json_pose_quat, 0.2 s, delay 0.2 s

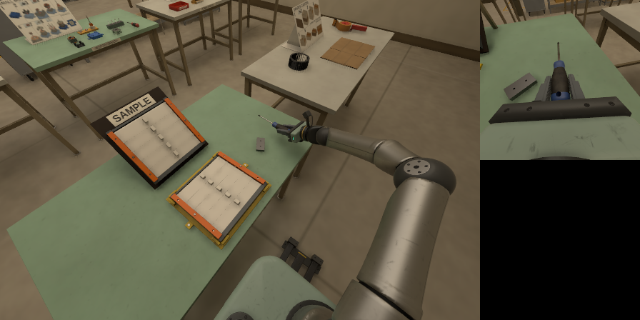R 628 464 62, 10 89 -45, 99 -12 0, 33. Base. Camera -11 197 712, 45 38 -81, 64 -77 0
{"arm": {"position": [0.628, 0.464, 0.062], "rotation": [0.347, -0.636, -0.567, -0.392], "gripper": 0.033}, "base": [0.000, 0.000, 0.000]}

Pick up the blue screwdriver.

{"arm": {"position": [0.616, 0.465, 0.071], "rotation": [0.351, -0.626, -0.587, -0.373], "gripper": 0.023}}
